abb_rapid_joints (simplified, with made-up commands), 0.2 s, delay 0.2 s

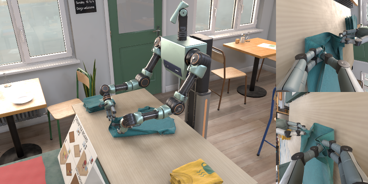R joints 28 1 65 48 -91 74, 569 -73 66, 2 74 -68, 31 -65 -70, 0, tips 0 -4 142, 12 7 144, -12 5 144. L joints 27 -1 65 47 -90 74, 569 58 65, 2 -74 -68, -31 -65 70, 0, tips 0 4 146, 12 -6 148, -12 -2 146. Torso joints 741. Base. Camera 1043 1444 1035, -37 -82 -43, -91 42 -4
T_ROB_R: MoveAbsJ [27.6,0.9,65.2,48.2,-90.8,73.7], v10, fine, tool0;
T_ROB_R: g_MoveTo 0.0;
T_ROB_R: Set_thumb [0.0,-4.4,141.8];
T_ROB_R: Set_index [11.5,7.0,144.3];
T_ROB_R: Set_middle [-11.5,4.8,144.4];
T_ROB_L: MoveAbsJ [27.5,-0.9,65.2,46.6,-90.1,74.0], v10, fine, tool0;
T_ROB_L: g_MoveTo 0.0;
T_ROB_L: Set_thumb [0.0,4.0,145.8];
T_ROB_L: Set_index [11.5,-6.4,148.5];
T_ROB_L: Set_middle [-11.5,-2.2,146.0];
Set_torso [741.3];
Set_base [0.0,0.0,0.0];

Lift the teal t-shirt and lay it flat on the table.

T_ROB_R: MoveAbsJ [27.5,0.5,61.0,49.2,-87.6,80.8], v100, fine, tool0;
T_ROB_R: Set_thumb [0.0,10.8,133.0];
T_ROB_R: Set_index [11.5,-5.6,138.2];
T_ROB_R: Set_middle [-11.5,-7.8,137.8];
T_ROB_L: MoveAbsJ [27.6,-1.2,60.9,47.7,-87.0,81.2], v100, fine, tool0;
T_ROB_L: Set_thumb [0.0,-21.4,130.3];
T_ROB_L: Set_index [11.5,16.9,136.5];
T_ROB_L: Set_middle [-11.5,15.4,136.3];
Set_base [0.0,0.1,0.0];
